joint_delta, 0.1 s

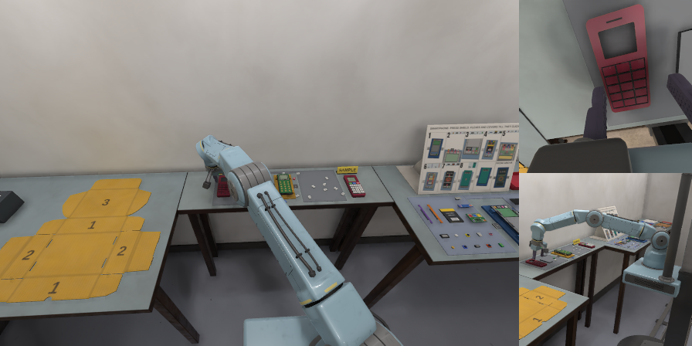R joints -28 73 1 40 -26 71 14, 719 332 855, 15 -1 -99, -4 -100 1, 62. Torso joints 542. Camera 23 181 1535, 73 -4 -68, -5 -100 0

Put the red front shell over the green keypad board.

R496503503494498499487500
